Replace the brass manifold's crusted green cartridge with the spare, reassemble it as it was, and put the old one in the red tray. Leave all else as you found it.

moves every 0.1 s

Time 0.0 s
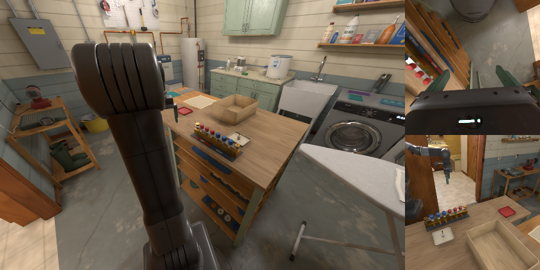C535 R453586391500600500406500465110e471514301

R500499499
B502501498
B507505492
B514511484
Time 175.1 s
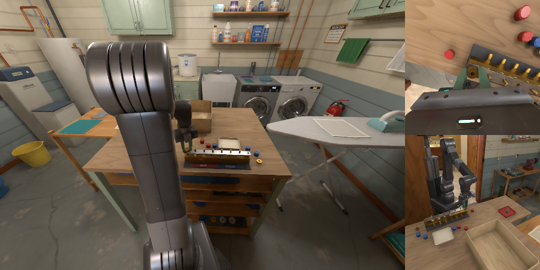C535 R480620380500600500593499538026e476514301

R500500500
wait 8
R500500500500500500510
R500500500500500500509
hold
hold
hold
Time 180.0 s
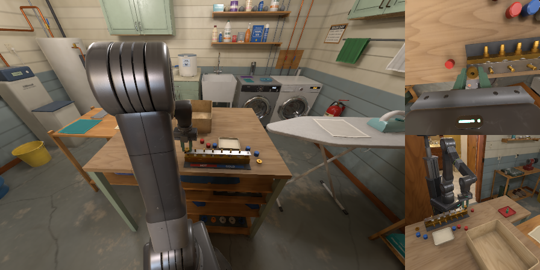C535 R480620380500600500600500494027e476514301

R499500500500523500500
R499500500500546500500
R499500500501554500500
R499500500501555500500
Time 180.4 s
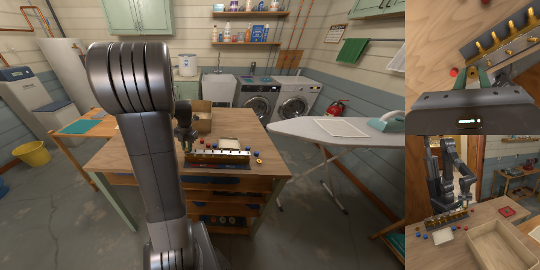C535 R480620380500600500587500451027e476514301

R499500500500555500500
R499500500500555500500
R499500500500555500500
R499499500500555500500
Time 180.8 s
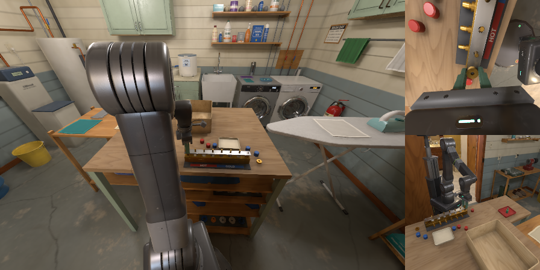C535 R480621380500600500522500403027e476514301

R499499500500555500500
R499499500500555500500
R499499500500555500500
R499499500500554500500
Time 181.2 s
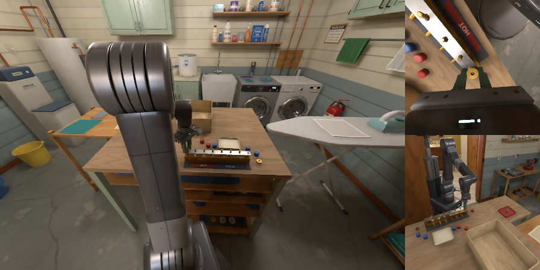C535 R480621380500600500434500424027e476514301

R499499500500554500500
R499499500500555500500
R499499500500555500500
R499499500500555500500
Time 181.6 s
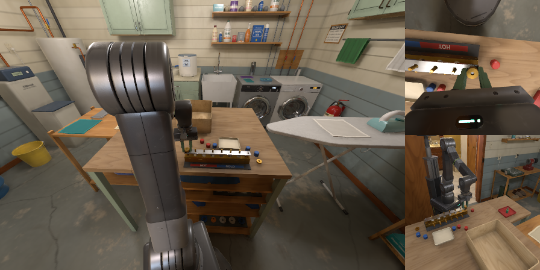C535 R480621380500600500400500497027e476514301

R499499500500555500500
R499499500500555499500
R500499500500555499500
R500499500500553500500
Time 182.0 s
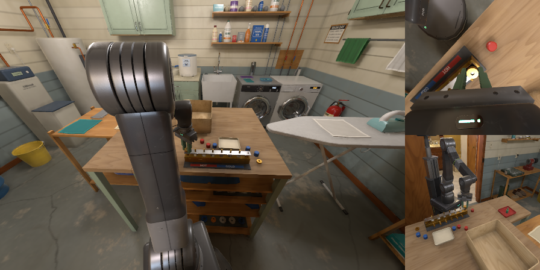C535 R480621380500600500431500573027e476514301

R500499500500545500500
R500499500500535500500
R500499500500531500500
R500499500500531500500
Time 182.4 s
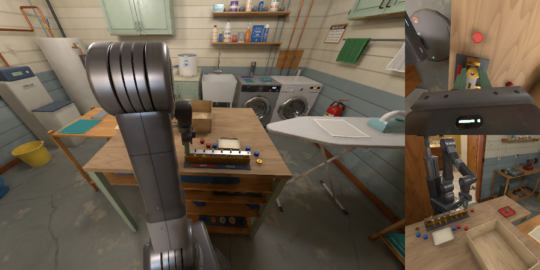C535 R480621380500600500484500599027e476514301

R500499500500531500500
R500499500500531500500
R500499500500531500500
R500499500500532500500
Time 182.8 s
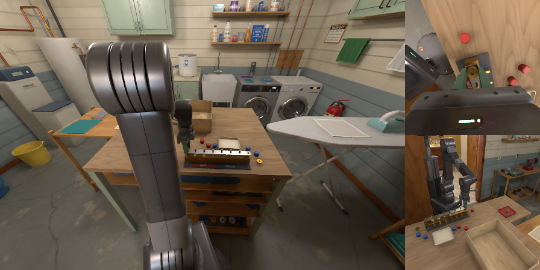C535 R480621380500600500524500597027e476514301

R500499500500532500500
R500499500500531499500
R500499500501531499500
R500499500501532500500
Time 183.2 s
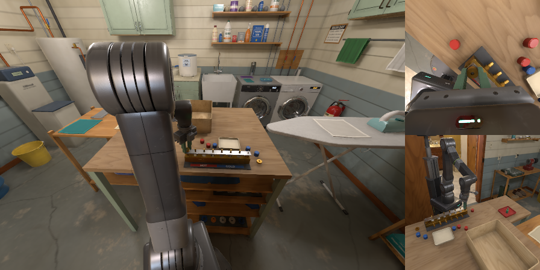C535 R480621380500600500570500572025e476514301

R500499500500532500500
R500500499500491500500
hold
hold
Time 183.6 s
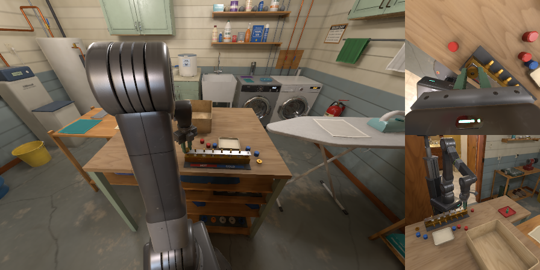C535 R480621380500600500573500568026e476514301

hold
hold
R500500499500500500514
hold
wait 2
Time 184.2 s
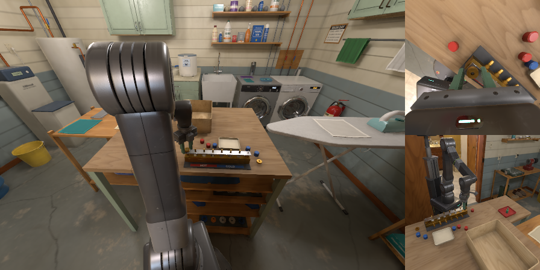C535 R480621380500600500573500569039e476514301

hold
R500499500
R500494500
R500481499
R508473499500491500500
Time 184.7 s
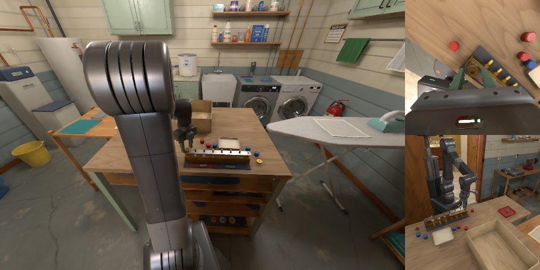C535 R480617380500600500573500569039e477513299

R528479498500472500500
R546490498499456500500
R553496498500450500500
R554499497500449500500
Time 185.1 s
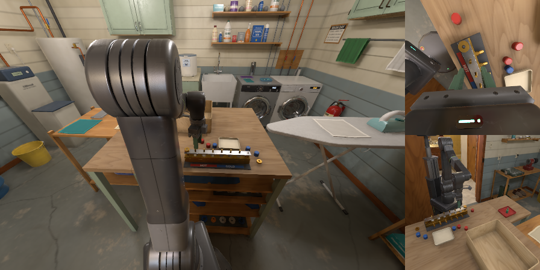C535 R497611379500600500523500597039e480513297

R554499497500449500500
R554500497500449499500
R554501497500449499500
R554500498500449499500
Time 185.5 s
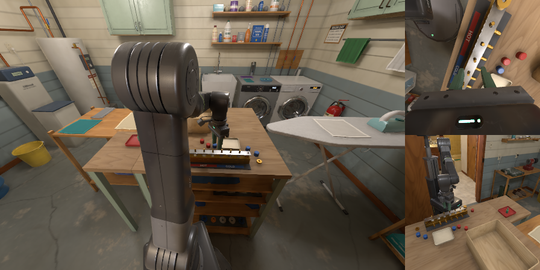C535 R518611378500600500456500590039e485514302

R554500497500449500500
R554500497500449500500
R554500497500449499500
R554500498500449499500
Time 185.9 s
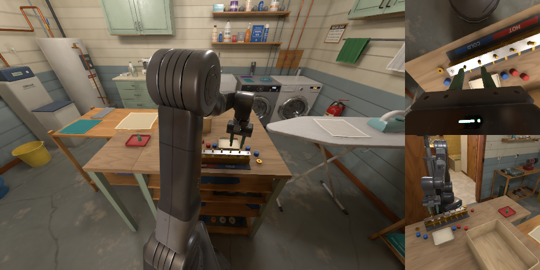C535 R545611377499600500403499524039e494516309

R553500497500449499500
R553501497500449499500
R552505497500449499500
R544515498500449500500
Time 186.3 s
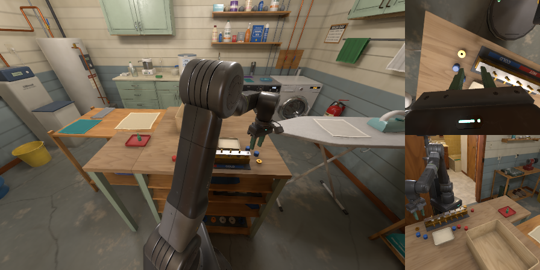C535 R569612376500600499414499448039e506521316

R527532499501449500500
R512542499501449499500
R503538499500449499500
R499526499500458499500
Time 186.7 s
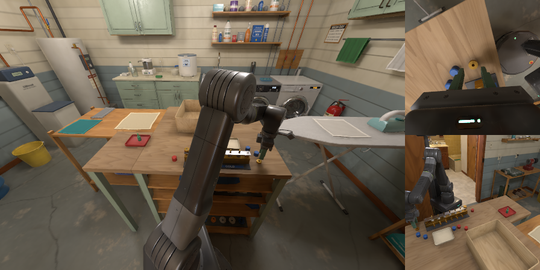C535 R577628375500600499476499403039e514527323

R498512499501478500500
R499502499501493500500
hold
hold
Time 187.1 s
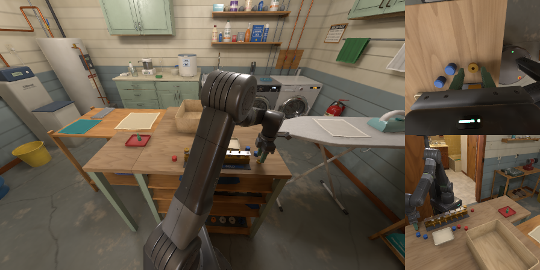C535 R577631375500600500496500400039e515527323

hold
hold
R498499500
hold
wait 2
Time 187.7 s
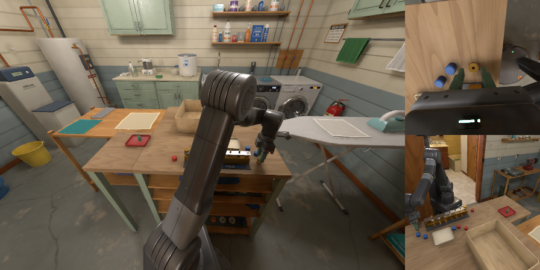C535 R577631376500600500496500400039e514527323

R499509498
R499518497500501500500
R500516498
R500510499
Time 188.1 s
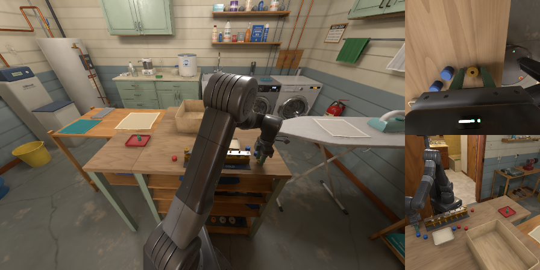C535 R577637375500600500495500400039e516529325

R499504499
hold
hold
R499499499500500500461
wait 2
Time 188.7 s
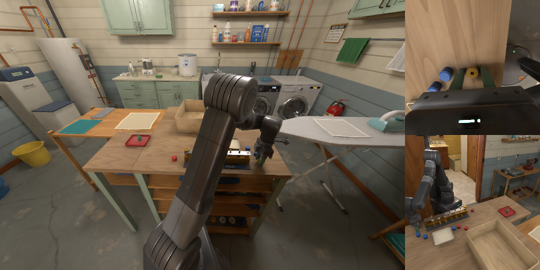C535 R577638375500600500495500400039e516529325

hold
hold
hold
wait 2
R500478500
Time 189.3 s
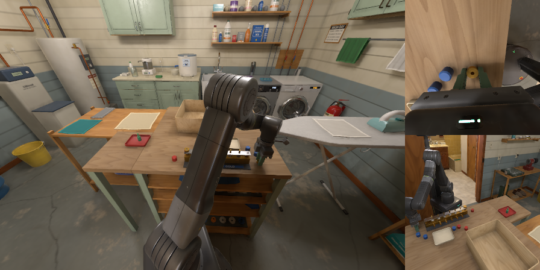C535 R577638375500600500495500400027e516529325

R499457500500498499500
R498452499500488499500
R496459499500478500500
R488467501499474501500
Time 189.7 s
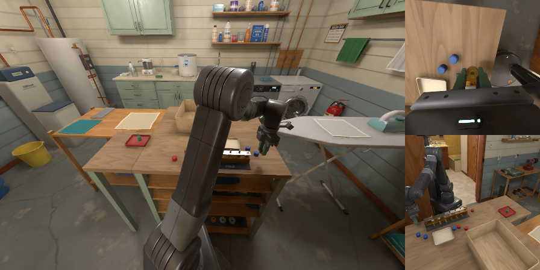C535 R575618375500600500518500402027e511524319

R477474501499473500500
R468485501500473500500
R464496500500473501500
R471503501500473501500
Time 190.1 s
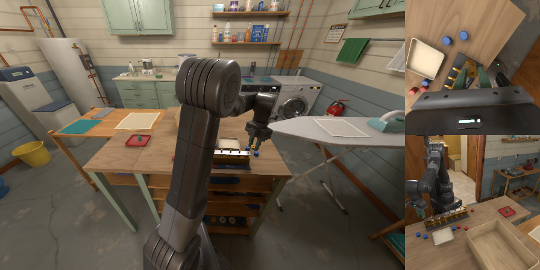C535 R563613376500600499552499415027e503520314

R481505501500475500500
R491504500500485500500
R497501499501495500500
hold
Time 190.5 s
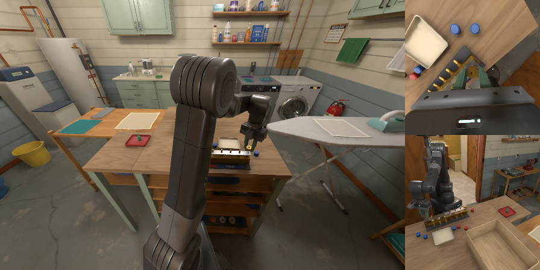C535 R559614376500600500571500430027e501519313

R499499499500500500500
R499500500
R499504500
R499508499
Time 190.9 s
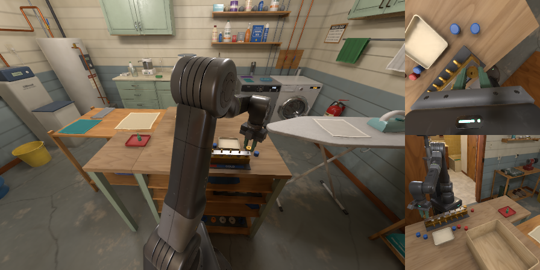C535 R558616376500600500571500430027e501519314

R499511499
R499510499
R499506499
R499501499
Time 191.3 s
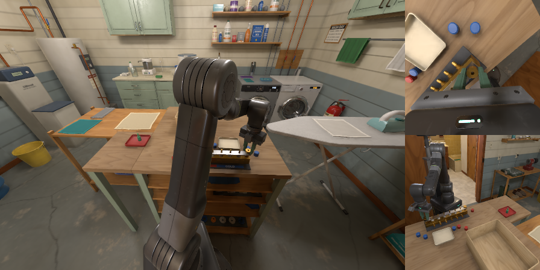C535 R558619376500600500571500430027e501520315

hold
hold
R499500500500525500500
R499500500500550500500
R499500500500558500500
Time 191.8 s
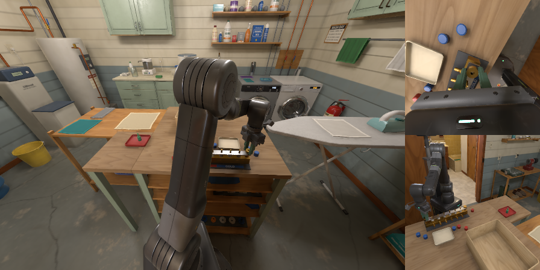C535 R558619376500600500541500409027e502520315

R499500499500558500500
R499500499500558499500
R499500499500558499500
R499500499500559500500
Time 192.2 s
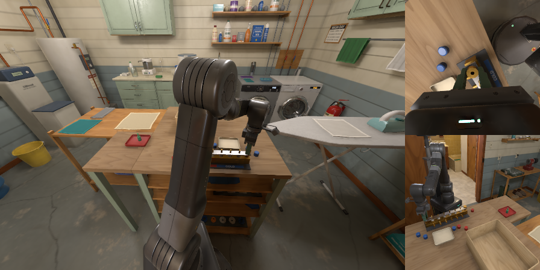C535 R558619376500600500445500417027e501520315

R499500499500559500500
R499500499500558500500
R499500499500558500500
R499500499500559500500
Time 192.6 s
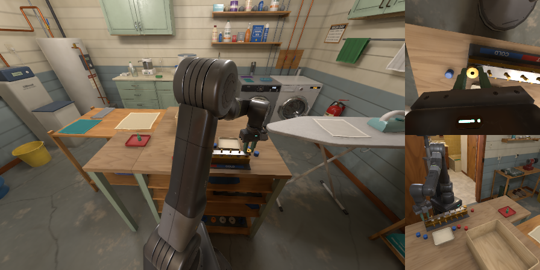C535 R559619376500600500400500492027e502520315

R499500499500559500500
R499500499500558500500
R499500499500558499500
R499500499500558499500
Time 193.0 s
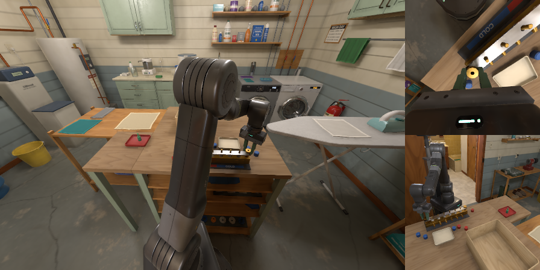C535 R559619376500600500431500573027e502520315

R499500499500559500500
R499500499500559500500
R499500499500558500500
R499500499500558500500
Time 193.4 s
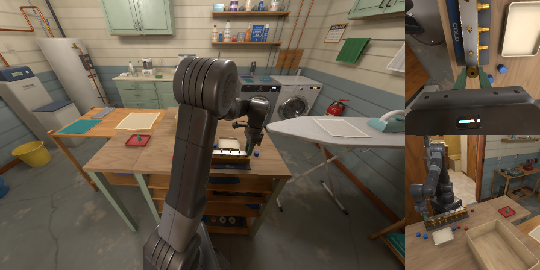C535 R559619376500600500514500599027e502520315

R499500499500559500500
R499500499500559500500
R499500499500558500500
R499500500500558500500
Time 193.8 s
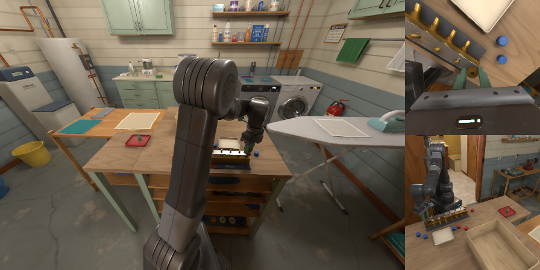C535 R559619376500600500586500551027e502520315

R499500500500558500500
R499500500500558500500
R499500500500555500500
R499500500500534500500
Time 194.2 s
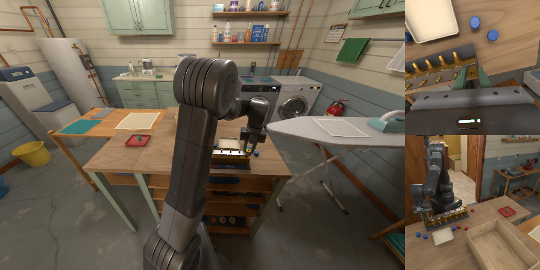C535 R559619376500600500596500472027e502520315

R499500500500511500500
hold
hold
R499500500500500500510
R499500500500500500508
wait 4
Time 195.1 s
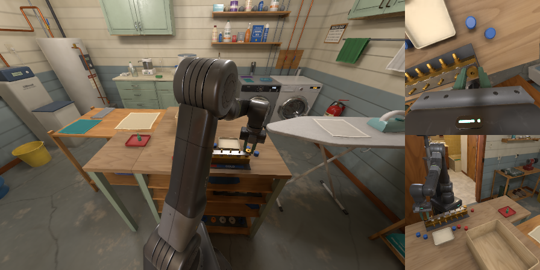C535 R559619376500600500595500468027e502520315

hold
hold
R499499499500487500500
R499499499500463500500
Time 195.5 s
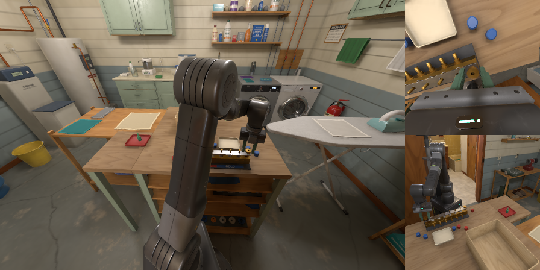C535 R558620376500600500597500476035e502520315

R499498499500447500500
R500499499500442500500
R500499499500442500500
R499499499500442500500
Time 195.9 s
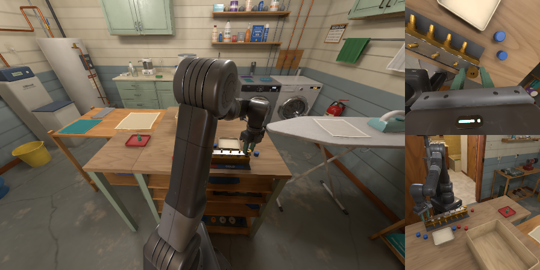C535 R559619376500600500582500557035e502520315

R499499499500442500500
R499500499500442501500
R499500499500441501500
R500499500500441500500
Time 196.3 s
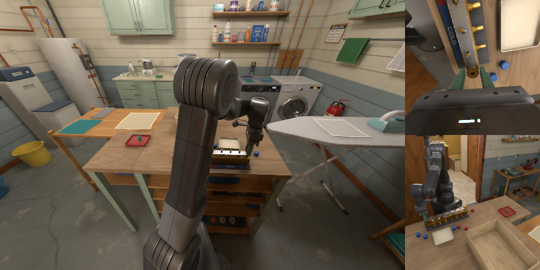C535 R558619376500600500507500600035e502520315

R499499500500442500500
R499499499500442500500
R499499499500442500500
R499499499500442500500
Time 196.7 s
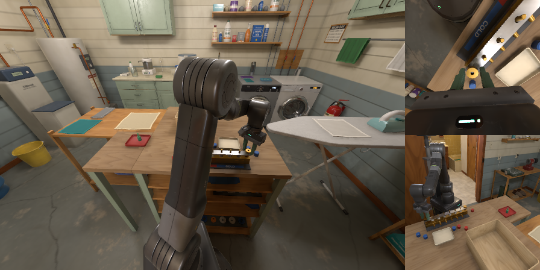C535 R558619376500600500426500568035e502520315

R499500499500441500500
R500500499500441500500
R500499500500442500500
R499499500500442500500
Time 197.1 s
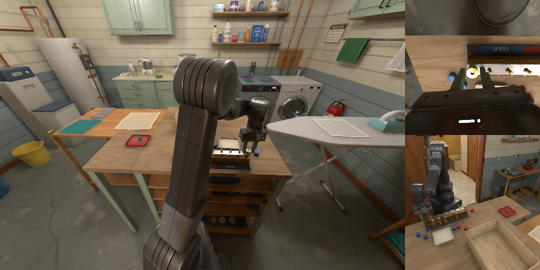C535 R559619376500600500401500484035e502520315

R499500499500442500500
R499500499500442500500
R499499499500442500500
R499499499500441500500
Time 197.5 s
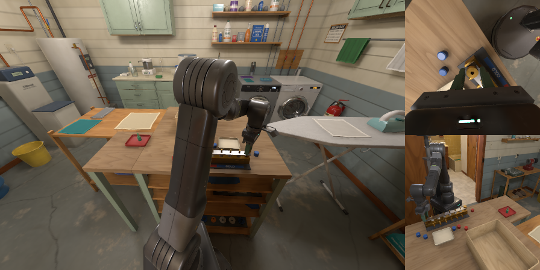C535 R558619376500600500450500413035e502520315

R500499499500455500465
R500499500500479500500
hold
R499500499
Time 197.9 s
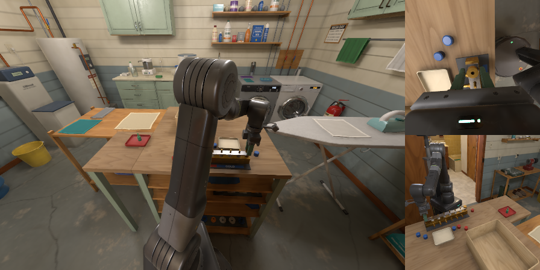C535 R559619376500600500490500401035e502520315

hold
hold
R499500499500513500500
R499501499500537500500
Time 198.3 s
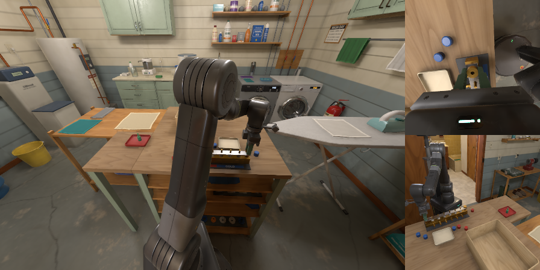C535 R559619376500600500481500402025e502520315

R499501499500553500500
R499501499500558500500
R499501499500559500500
R499501499500559500500
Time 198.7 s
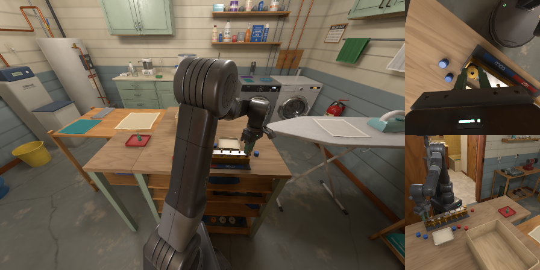C535 R559619376500600500420500440025e502520315

R499501499500559499500
R499501499500559499500
R499501499500559500500
R499501499500559500500
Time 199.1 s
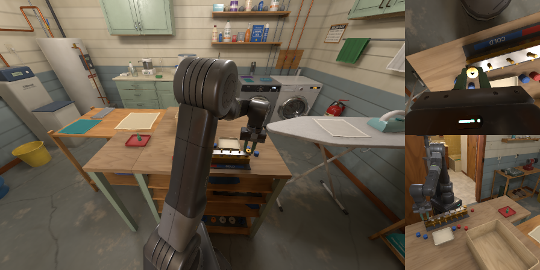C535 R559619376500600500407500536025e502520315

R499501499499559500500
R499501499499559500500
R499501499500558499500
R499501499500558499500
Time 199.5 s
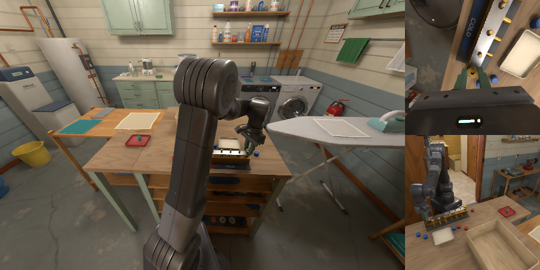C535 R559619376500600500469500595025e502520315

R499501499499559500500
R499501499500559500500
R499501499500559500500
R499501499499559500500
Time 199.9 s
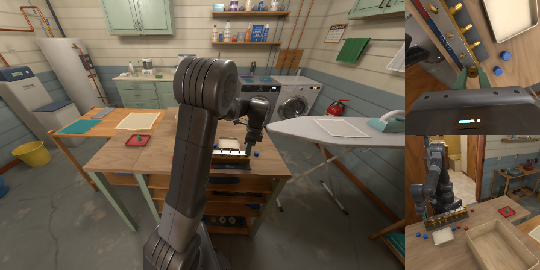C535 R559619376500600500545500589025e502520315

R499501499499559500500
R499501500500559500500
R499501500500559500500
R499501500500558500500
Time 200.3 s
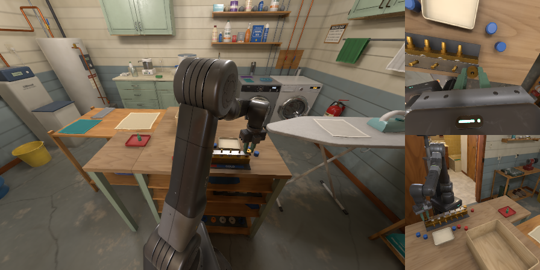C535 R559620376500600500600500509025e502520315

R499501500500545500500
R499501500500522500500
hold
hold
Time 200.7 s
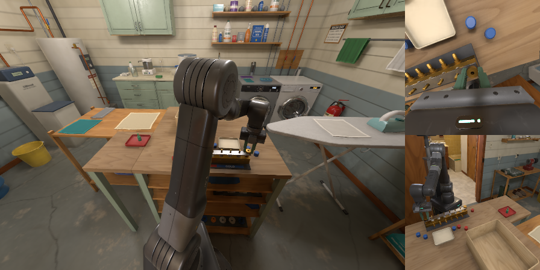C535 R559620376500600500595500468025e502520315

R499499500
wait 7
R499499499500500500510
hold
hold
hold
hold
